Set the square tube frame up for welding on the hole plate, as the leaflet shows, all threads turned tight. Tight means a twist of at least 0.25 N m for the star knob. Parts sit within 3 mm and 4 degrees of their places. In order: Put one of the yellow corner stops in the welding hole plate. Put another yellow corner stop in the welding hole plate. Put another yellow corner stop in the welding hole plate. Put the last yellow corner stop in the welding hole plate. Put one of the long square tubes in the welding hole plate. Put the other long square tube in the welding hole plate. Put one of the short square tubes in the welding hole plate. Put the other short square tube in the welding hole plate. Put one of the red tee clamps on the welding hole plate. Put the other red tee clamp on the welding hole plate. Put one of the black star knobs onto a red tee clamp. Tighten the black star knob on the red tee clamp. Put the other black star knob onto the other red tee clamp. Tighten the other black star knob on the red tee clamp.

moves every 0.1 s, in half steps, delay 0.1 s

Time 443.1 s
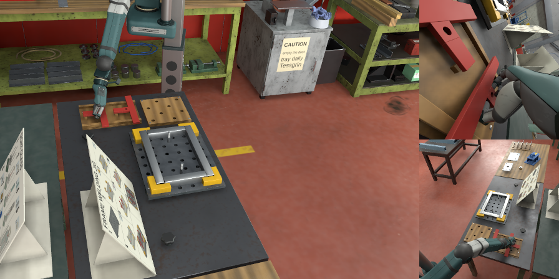C538 R397796658464593491525500403018t517523607i517568608m506543574e419687755

Rt500498500i500499500
Rt500505498i501495497m500500499
R499500503t501513497i502490495m500500497
Rt502517495i503486493
Rt501513496m500500497
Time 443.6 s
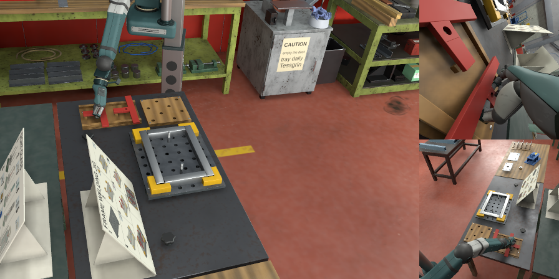C538 R397796658464593491525500403013t517526606i518565607m506543572e419687755

Rt501514495i502486494m500500497
Rm500500497
Ri502485494m500500497
R500496500t502513495m500500497
R500486500
R500474500i503485493m500500497
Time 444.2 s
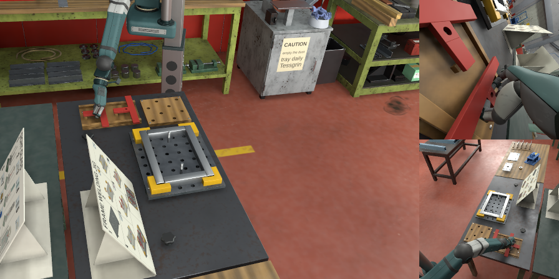C538 R397795659464593491525500403013t517527607i518565608m506543567e419687755

R500464500
R500460500
R500452500m500501498
R500446500
R498448497499506496500
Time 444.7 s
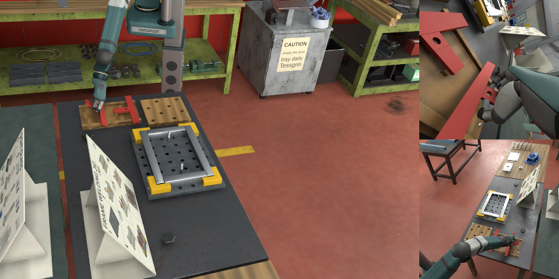C538 R397785658464593491525500403013t518527607i519565608m506544564e419679758

R497456495498514489500
R495468489496520483500
R495478486495526479500
R492480481492534471500
R488480479492540467500
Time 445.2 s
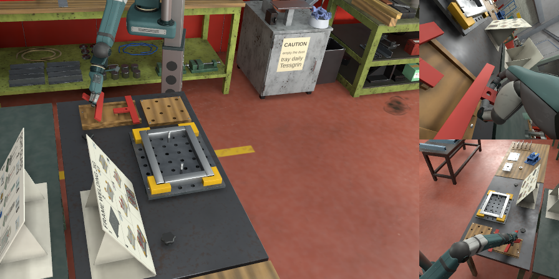C538 R396779655478597493504494400013t518527607i519565608m506544563e418678759

R487480477490544464500
R487480477490544464500
R487478477490544464500
R486478480488544462500
R486480480488544462500
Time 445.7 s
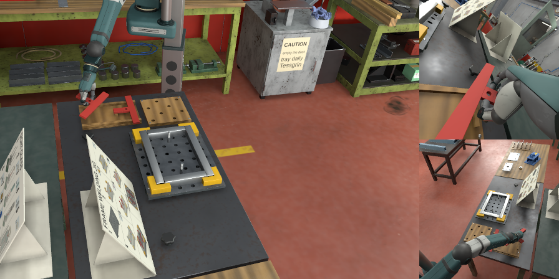C538 R393775649507599487462490408013t518527607i519565608m506544563e416681758

R486480480490542464500
R489484484490536468500
R491486487490528475500
R494490492493518483500
R498490497496512491500
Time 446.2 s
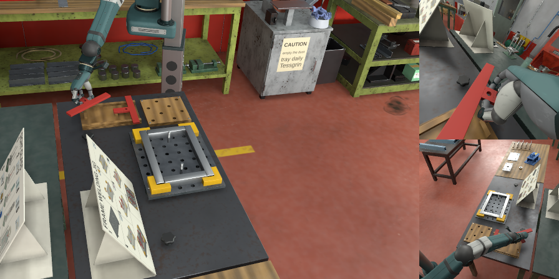C538 R391772644526593474435497424013t517527607i519565608m506544563e414684757

R500494500
hold
hold
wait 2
R503492501499500498500
R504492502
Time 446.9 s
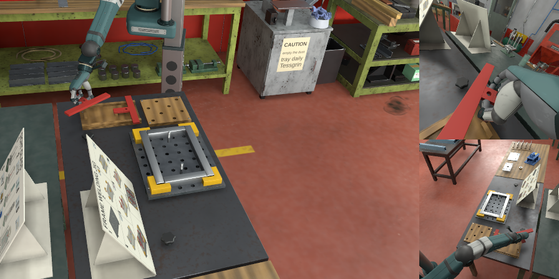C538 R390771644527592473433498425013t517527607i519565608m506544563e414684757

hold
hold
hold
B498500498
B492500494
B483500487
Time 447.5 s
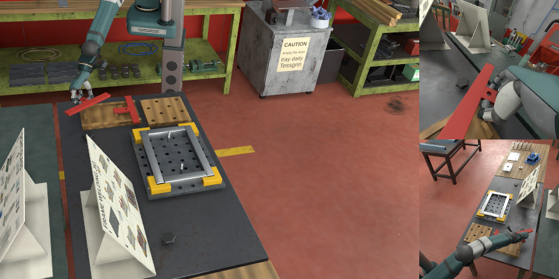C538 R390771644527592473433498426013t517527607i519565608m506544563e415683758

B473500480
B464501473
B456501467
R501494502 B450502462
R501494502 B443502457
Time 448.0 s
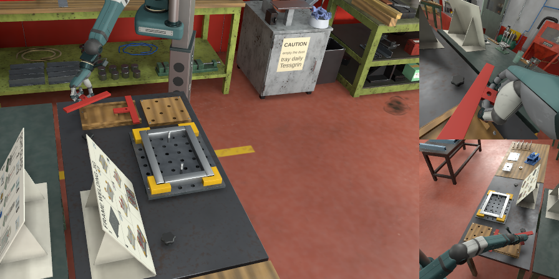C538 R390771650524592470426498432013t517527607i519565608m506544563e426684761

B438503452
B433503449
R501494502t502514493m500501499 B430503446
B429503445
B429504443
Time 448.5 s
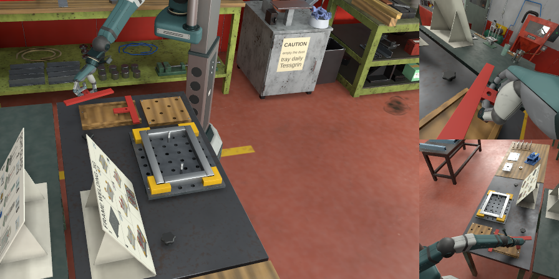C538 R391771661518592466415498447014t517527607i519565608m506545563e447683763

B429504444
B430504446
B434503450
B438503453
B444502457
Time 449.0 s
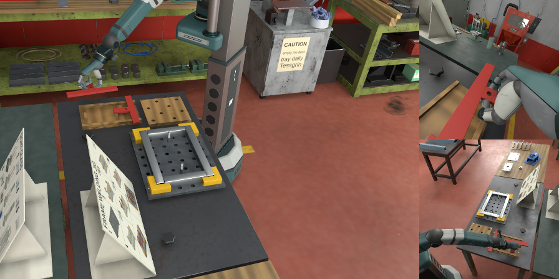C538 R393771672511592463406497465014t517527607i519565608m506546562e469683761

B450502461
B458502467
R500496500 B465501472
B475501481
B484501488
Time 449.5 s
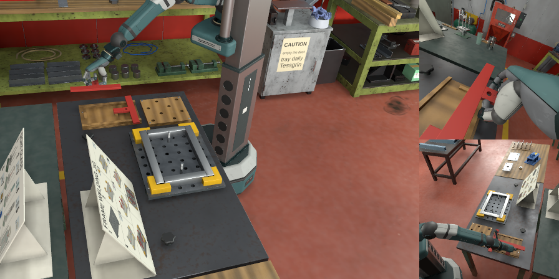C538 R396771679506592462403497477014t517527607i519565608m506546562e481684758

R502494499 B492501494
B494501499
B487501501
B476501503
B466500508
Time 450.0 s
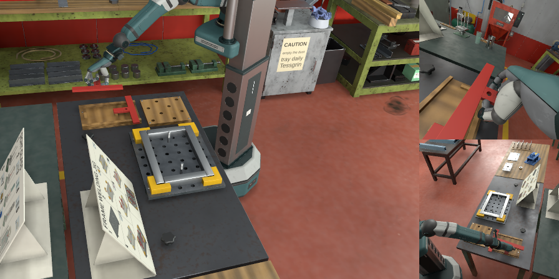C538 R399771678506592462402498479014t517527607i519565608m506546562e486684754

B457500513
B448500514
B441499514
B436499516
B432499515
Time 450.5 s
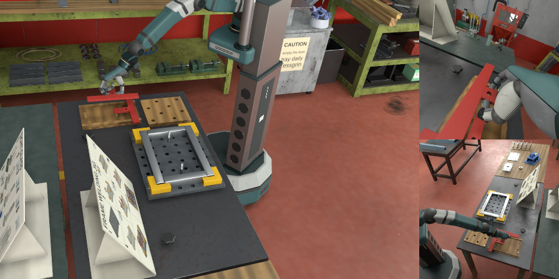C538 R424771657507592462403498476014t517527607i519565608m506546562e510684735

B430499515
B430498516
B431498516
B435498513
B439499511
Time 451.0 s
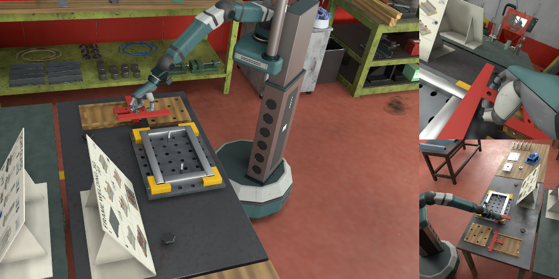C538 R461771628509592463404498471014t517527607i519565608m506546562e543684711

B446499509
B453499508
B462499507
B471499504
B482499502
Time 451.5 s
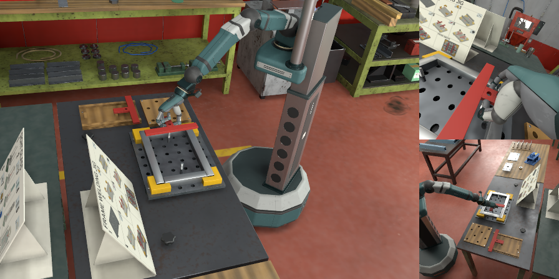C538 R487771610510592463405497467014t517527607i519565608m506546562e564684697

hold
R501496502
hold
hold
hold
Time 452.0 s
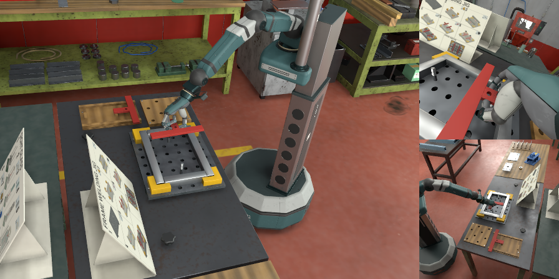C538 R490771609510592463405498467014t517527607i519565608m506546562e566684696

hold
hold
R493504507500502500500
R483512514499504498500
R476518519499506498500
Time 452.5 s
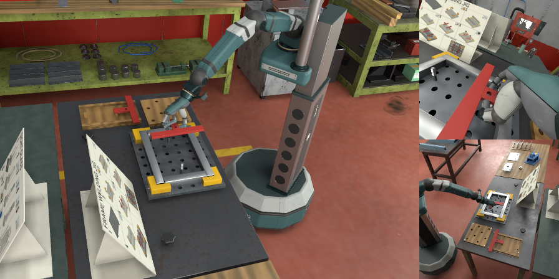C538 R489773610510592463405498468014t517527607i519565608m506546562e565685697

R474518518499506498500
R481514515
R488506508t503514493
R496500505
hold
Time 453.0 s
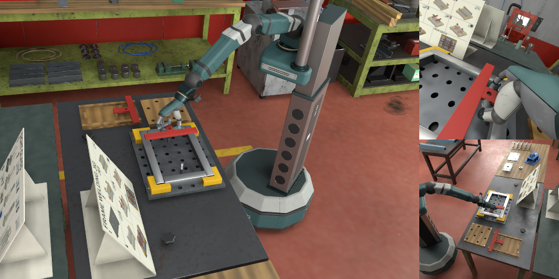C538 R484777613510592463404499471014t517527607i519565608m506545562e562689698

hold
hold
R502502499498500501500
R502508499497500502500
R503512501
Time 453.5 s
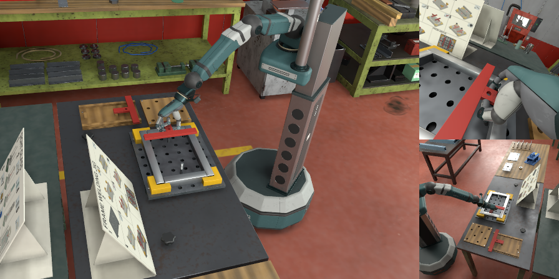C538 R483779613509592462404498472014t518527607i519565608m506545562e562690698

R503508501
hold
hold
hold
R503506501
R502516499498500501500
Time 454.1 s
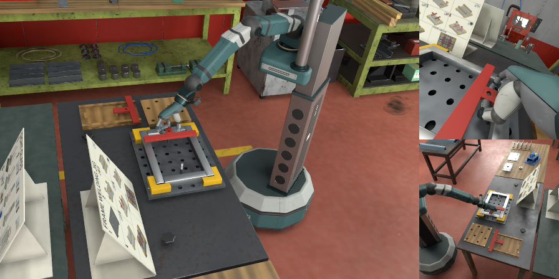C538 R483780613509592462404497472014t518527607i519565608m506545562e562692697

R502520499
R502514499
hold
R503498501
hold
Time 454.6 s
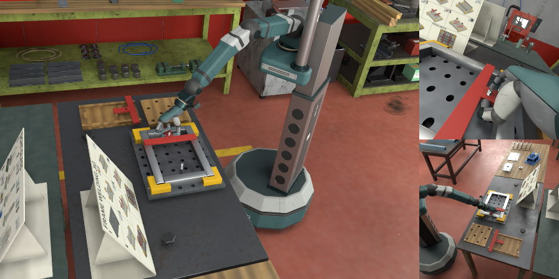C538 R483785613508592462404496471014t518527607i519565608m506545562e562694697

hold
R503502501t501508497i501492497
Rt499500500i500499500
Rt500498500i500502500
Rt499496500i500504499
Rt499491500i499510499m500500502
Rt498490500i498511499m500497505
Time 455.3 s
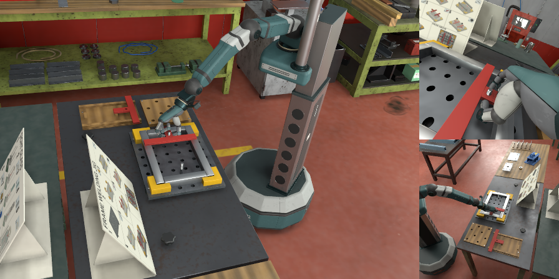C538 R483785613508592461404496472021t518522607i518570608m506545562e561694697

Rt498494499i498507499m500499507
Rt499499499i499502500m500500509
Ri499499500m500500509
Rm500500508
Rm499501509
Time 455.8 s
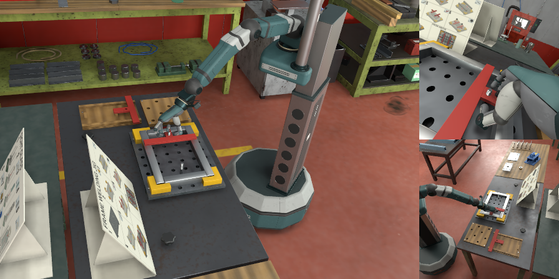C538 R483784613508592461404496472028t516517607i516577608m506543573e562694697

Rm499502509
hold
R502500496t500499500i500501500
R502486496
R508472497501498502500m500502502
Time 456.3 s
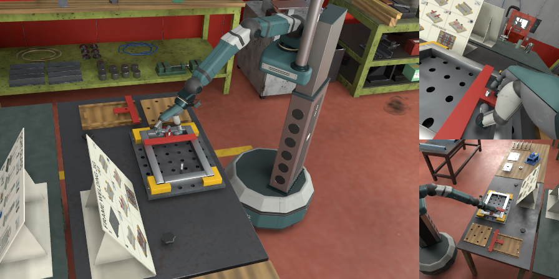C538 R483783613508592461404496472029t516517607i516577608m506544581e562693697

R514464500502492506500m501500497
R527468504506484513500m501499494
R539480504512474521500
R556488510516464530500m500499496
R573488515521454541500
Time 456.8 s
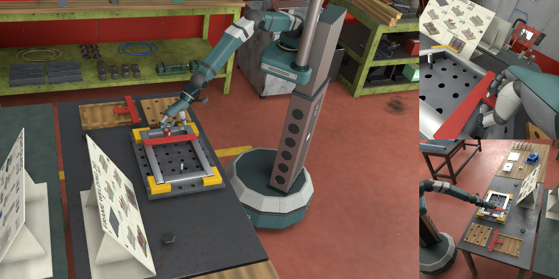C538 R491777615500595469413485454029t516516607i516578608m506544575e566680698

R584486520526446548500
R590486521528444551500
R588486522527446554500
R587488525527448554500
R576492523523456547500
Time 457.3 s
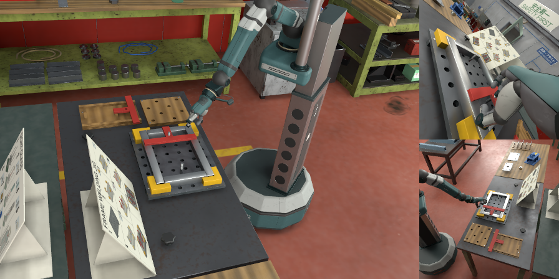C538 R512773622465592484457469415029t516516607i516578608m506544574e576664699

R560494520519466538500
R541496513514476527500
R526498509510486518500
R515500504504492509500
hold
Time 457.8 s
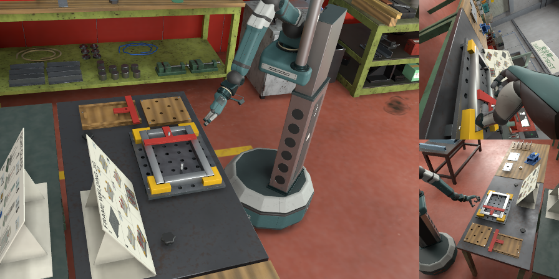C538 R521771625447583485482472406029t516516607i516578608m506544574e580660699

hold
hold
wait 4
R500500500 B502500500
B508500500
B517500502
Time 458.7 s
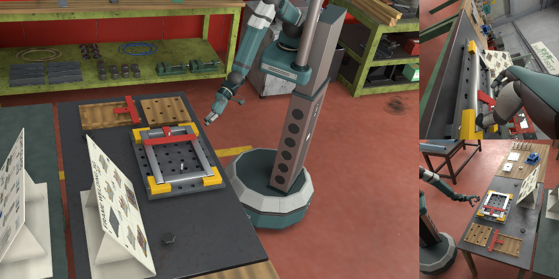C538 R520771626447583485482472406029t516516607i516578608m506544574e579660700

B527500506
B536501511
B544501513
B551502512
B558502511
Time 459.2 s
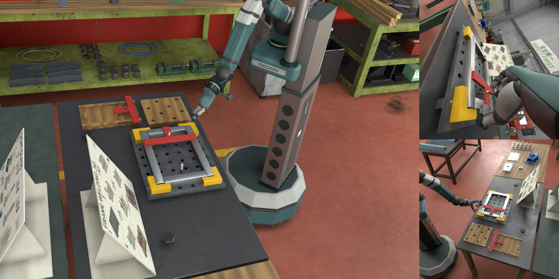C538 R504771636446583486481472406029t516516607i516578608m506544574e561660711

R498500501 B563503510
B568503507
B570503505
B572503502
B572503501
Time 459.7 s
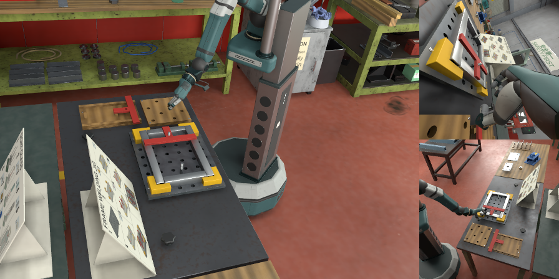C538 R476772652447583485483472406029t516516607i516578608m506544574e532660728

B571502499
B569502497
B565502497
B560502497
B553502496
